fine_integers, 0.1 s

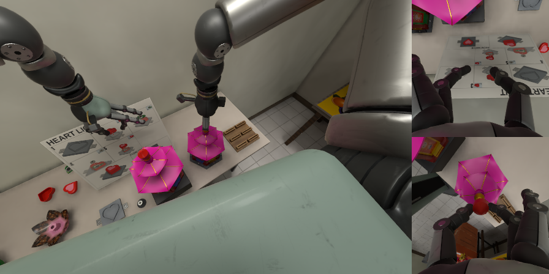R 411 -132 1055, 0 1 -100, 92 -40 -1, 23, tips 0 -20 144, 23 80 145, 0 20 146, -23 78 145. L 485 194 1075, -1 0 -100, -11 99 0, 35, tips 0 27 145, 23 -103 129, 0 -26 147, -23 -102 129. Base. Head -20 60. Camera 118 -23 1489, 47 -17 -87, -34 -94 0
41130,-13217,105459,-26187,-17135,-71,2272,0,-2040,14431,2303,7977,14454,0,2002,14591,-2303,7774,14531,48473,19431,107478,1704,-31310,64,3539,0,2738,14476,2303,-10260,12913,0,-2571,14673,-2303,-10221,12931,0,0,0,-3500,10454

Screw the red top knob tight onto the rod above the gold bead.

40929,-13197,105091,-26230,-17152,60,815,0,-41,13598,2303,8027,14428,0,-1019,13137,-2303,7802,14494,48468,19435,107481,1704,-31309,79,3511,0,2720,14473,2303,-10252,12921,0,-2617,14667,-2303,-10257,12904,7,-1,3,-3499,10453
